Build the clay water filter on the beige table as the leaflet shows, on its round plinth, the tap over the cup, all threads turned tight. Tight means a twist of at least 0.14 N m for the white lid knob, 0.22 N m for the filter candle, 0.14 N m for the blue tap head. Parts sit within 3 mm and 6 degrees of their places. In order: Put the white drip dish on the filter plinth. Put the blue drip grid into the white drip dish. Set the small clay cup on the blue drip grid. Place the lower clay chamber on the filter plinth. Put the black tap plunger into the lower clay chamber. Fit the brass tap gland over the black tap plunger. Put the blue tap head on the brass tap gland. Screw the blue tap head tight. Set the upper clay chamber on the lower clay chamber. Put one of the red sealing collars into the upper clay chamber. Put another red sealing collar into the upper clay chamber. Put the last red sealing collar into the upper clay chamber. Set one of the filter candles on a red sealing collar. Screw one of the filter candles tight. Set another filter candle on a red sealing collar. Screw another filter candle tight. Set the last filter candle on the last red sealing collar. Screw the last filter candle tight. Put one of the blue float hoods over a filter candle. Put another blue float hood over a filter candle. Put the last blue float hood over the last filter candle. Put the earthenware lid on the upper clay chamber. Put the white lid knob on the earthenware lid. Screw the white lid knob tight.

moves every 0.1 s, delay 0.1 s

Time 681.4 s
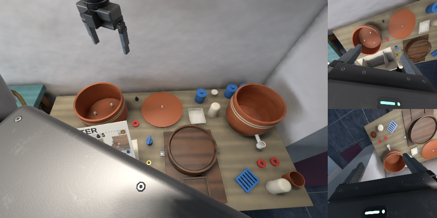C558 R616565292500600500401500511110e632488231 L458583362500600500591500458110e405499332 E526557

B500500576
B500500575
B500500571
B500500565
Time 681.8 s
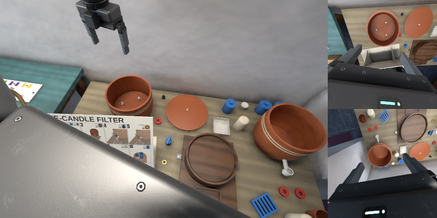C558 R616565292500600500401500511110e632488232 L458583361500600500591500458110e405499332 E526557

B500500557
B500500549
R501500499 B500500539
R501500499 L501499500 B500500527
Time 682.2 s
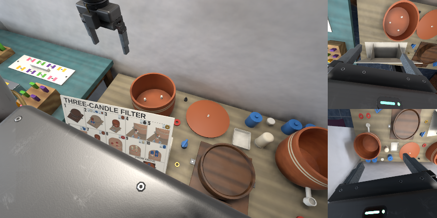C558 R616565292500600500401500511110e632488232 L458583361500600500591500458110e405499332 E526557

L502499500 B500500515
R502500498 L503499500 B496500504
B483500499
B468500499
